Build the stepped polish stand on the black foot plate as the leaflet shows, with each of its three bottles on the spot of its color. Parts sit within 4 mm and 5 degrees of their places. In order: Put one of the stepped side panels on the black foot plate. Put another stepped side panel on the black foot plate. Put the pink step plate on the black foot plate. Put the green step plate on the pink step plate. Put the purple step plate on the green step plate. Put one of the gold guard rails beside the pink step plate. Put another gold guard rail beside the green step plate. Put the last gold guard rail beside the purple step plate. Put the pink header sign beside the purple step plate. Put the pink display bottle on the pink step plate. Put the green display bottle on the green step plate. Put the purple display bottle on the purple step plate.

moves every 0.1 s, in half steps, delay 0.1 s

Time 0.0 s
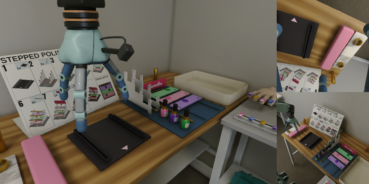C523 R477537332500600501417500444142t500418647i571541647m429541647e544435293

hold
B503498500
B510492500
B520484500
B529476500
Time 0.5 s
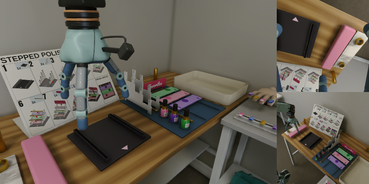C523 R477537333500600501417500444142t500418647i571541647m429541647e544435295

B536471500
B540469500
B540469500
B536472500
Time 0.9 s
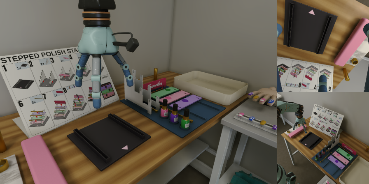C523 R478537355500600501417500444142t500418647i571541647m429541647e546435314

B530476500
B522482500
B512490500
hold
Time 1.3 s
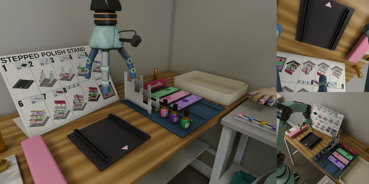C523 R480537371500600500417500444142t500418647i571541647m429541647e547435331

hold
hold
hold
hold
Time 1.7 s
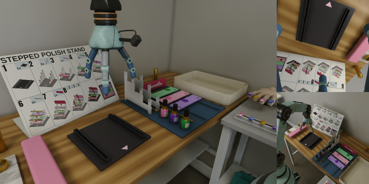C523 R480537370500600501417500444142t500418647i571541647m429541647e547435332

hold
hold
R500468500t500511500i491495500m509495500
R500432502t500512500i490494500m510494500
R500408502t500511500i491495500m509495500
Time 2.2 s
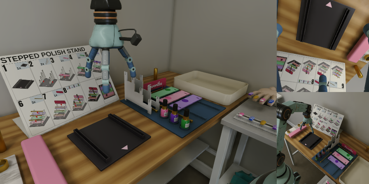C523 R480535371500600501417500444142t500420647i569540647m431540647e548434332

R500396502t500507499i491495499m509495499
R500390504t500506500i491495500m509495500
R503390506t500505500i491495500m509495500
R503390508t500506500i490494500m510494500
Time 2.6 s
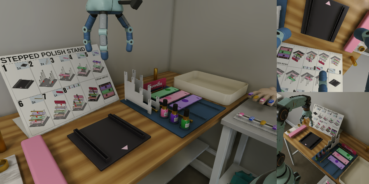C523 R480513371499600501417500444114t500434647i556532647m444532647e554431328

R503390510t500507500i490494500m510494500
R506392513500498500500t500508500i490494500m510494500
R511398523t500508500i490494500m510494500
R521422544500498498500t500508500i490494500m510494500
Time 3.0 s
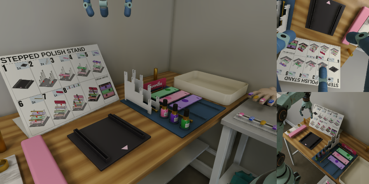C523 R481488373499600501417500444091t500442647i544526647m456526647e556430327

R531456563498496498500t500508500i490494500m510494500
R539500580498494500500t500508500i489494500m511494500
R544534588500494500500t500511500i489494500m511494500
R546550590t500512500i489494500m511494500
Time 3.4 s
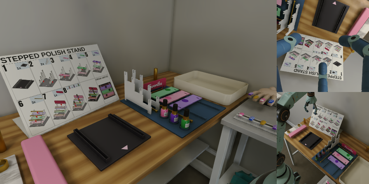C523 R487478385499600500419499442067t500452647i533519647m467519647e554432332

R546552588502496500500t500512500i490494500m510495500
R546554590502494500500t500512500i495497500m505497500
R546550590500494500500t500513500i496498500m504498500
R546550588500496500500t500503499i495497498m505497498
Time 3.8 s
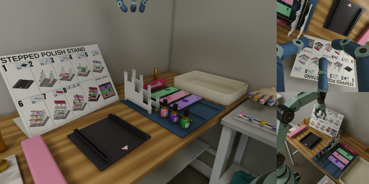C523 R498489405499600500421499438040t500466647i522512647m478513647e554435339

R546552586502496500500t500512495i482490491m518489491
R543562580502496498500t500504499i496497498m504497498
R536572569502496498500t500514495i487493493m513492493
R526588551t500499503i510506505m490506505
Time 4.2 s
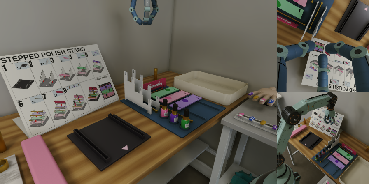C523 R507501423500600499423499436014t500478644i510506642m490506642e553440350

R518600534502498500500
R510608521i511506505
R507608513t500498501
R505610508
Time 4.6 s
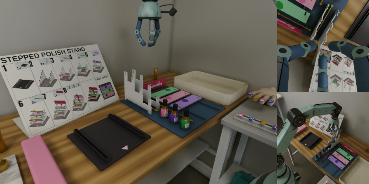C523 R512522432500600500425500434027t500477647i518511646m482511647e552445356

R505610506
R502606504
R500598502
R500578500
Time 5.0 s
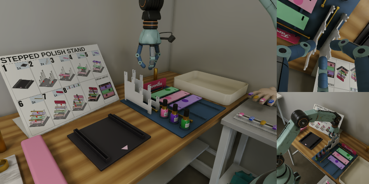C523 R513546433500600500425500434030t500477647i520511647m480512647e549451362

R502554500
R502526500
hold
hold
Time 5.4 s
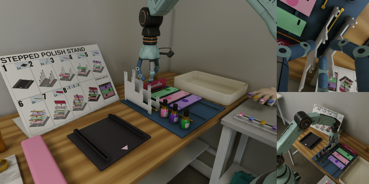C523 R513558434500600500425500434030t500477647i520511647m480512647e547455366

hold
hold
R491474507
R480458518500498500500
R465490532
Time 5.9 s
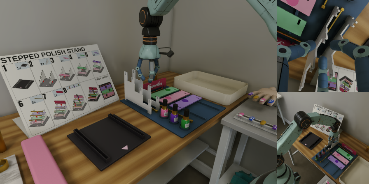C523 R512556434500600500425500434030t500477647i520511647m480512647e547454365

R458540539
R471570527
R489574509
R500560500
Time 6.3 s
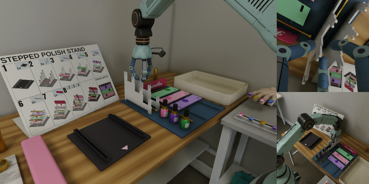C523 R505561441501600500425500434030t500477647i520511647m480512647e543463371

R502546498
R502538500
R500530500
R500516500
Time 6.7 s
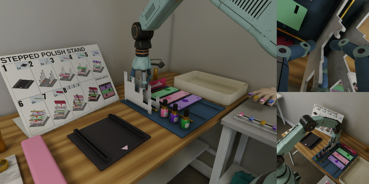C523 R505572441500600500425500434030t500477647i520511647m480512647e541468374

R500504500
hold
hold
Rt500506500i495497500m506496500
Rt500506499i495497498m505497498
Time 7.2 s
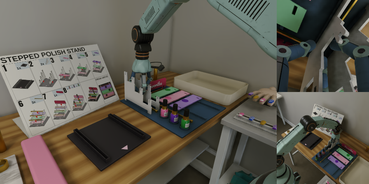C523 R505574441500600500425500434030t500477647i520511647m480512647e541469374

Rt500514494i483490491m518490490
Rt500505500i496498500m505497500
Rm501500502
Rt500494502i503501504m492504504
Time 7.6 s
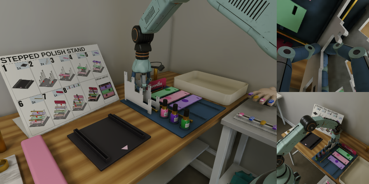C523 R505574441500600500425500434006t500487644i509505643m492505643e541469374

Ri499499502
Rt500504498i497498498m504497498
Rt500519492i481489487m522487487
Rt500503500i498499500m503498500
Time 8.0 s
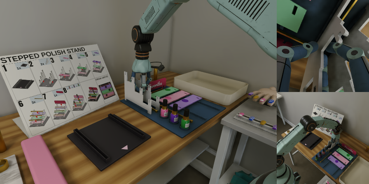C523 R505574441500600500425500434015t500483646i511506647m486508646e541469374

Ri503501502m498500502
Rt500510495i489492493m509493494
Rt500523485i475484478m525484479
Rt500528480i468481468m531481469
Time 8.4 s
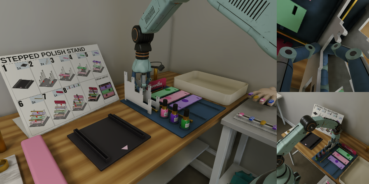C523 R505574441500600500425500434007t500486646i508506645m491506645e541469374

Rt500526481i472483472m529483472
Rt500527481i473482472m529482471
Ri473481472
hold
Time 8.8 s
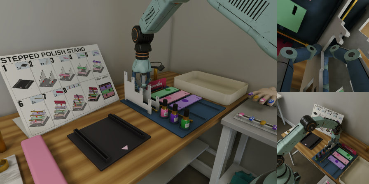C523 R505574441500600500425500434000t500489644i503504642m495504643e541469374

hold
R500470500
R500438500
R500412498m530482470
R497400494500498500500
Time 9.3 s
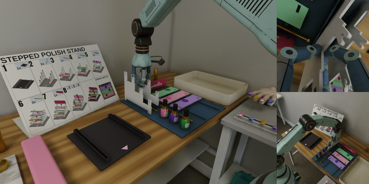C523 R505566441500600500425500434000t500490644i502504642m495504643e542466373

R493396487
R490396479
R486404465
R480412450498498500500
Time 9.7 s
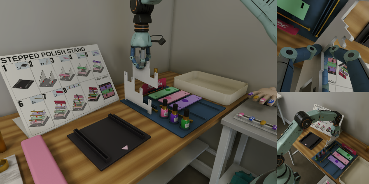C523 R503543437500600501426500433000t500490644i502505642m494504643e545456366

R472436433
R467460417500498500500
R464486407500498500500
R463508403498496498500
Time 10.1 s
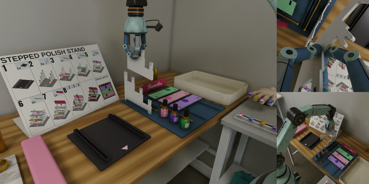C523 R497531421500600501427500432000t500489644i501505642m494503643e546446355

R464526407
R464536411500498500500
R464542411
R466546411498498500500
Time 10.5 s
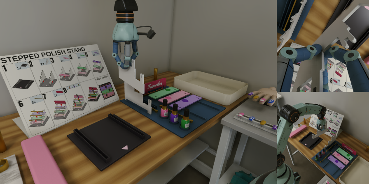C523 R489538401500600501428501431000t500489644i501505642m494503643e546441345

R466550413498496500500i475481473
R467550415
R467550415498498500500
R469552417500498500500t500526482m530483471
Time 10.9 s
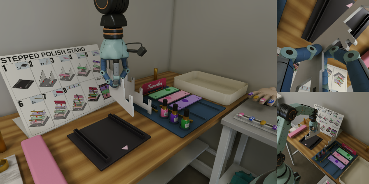C523 R481548382500600500429500429000t500490644i500505642m494503643e542440340

R472554425500498500500
R474554432
R481546452498498502500
R489534473
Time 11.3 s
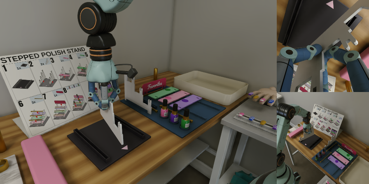C523 R475560366500600500430501428000t500489644i500505642m494503643e536442337

R497518490
R500506498
R500500500
hold
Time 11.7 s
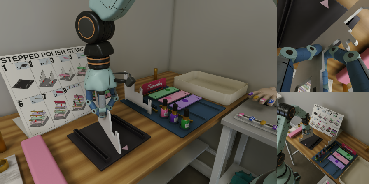C523 R474564364500600500431500428000t500489644i500505642m494503643e533444337

hold
R484504500500492500500
R468508500500484500500t500526483
R456512499498478500500i476481474
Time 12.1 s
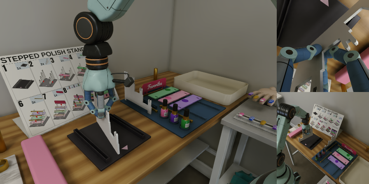C523 R472565364500600500434500425000t500489644i500505642m494503643e532444337

R451514497498476502500
R453512497498478502500
R460510498498480502500t500525483m529484472
R470508499498484502500i477482475
